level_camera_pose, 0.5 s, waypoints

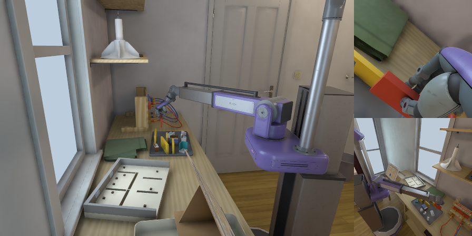R -115 512 1615, 4 100 0, -99 4 -11, 9, tips 15 34 122, 23 59 122, 6 58 123, -8 29 66, -17 31 58. Base. Camera 1471, 0 30 95, 100 -1 0
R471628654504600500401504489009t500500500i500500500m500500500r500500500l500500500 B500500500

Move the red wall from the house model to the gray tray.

R472645653503600499401503489000t499507498i500499500m500495498r500500499l501500501
